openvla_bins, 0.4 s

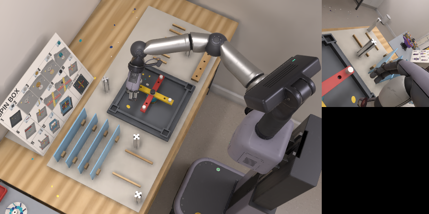R -104 -59 1625, -3 42 91, -29 86 -41, 40, tips 13 13 105, 20 66 105, 6 66 105, -8 34 55. Base. Camera 1608, 6 -41 -91

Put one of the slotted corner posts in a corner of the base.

131 189 94 132 107 94 129 128 128 128 128 128 128 128 128 128 128 128 128 128 128 128
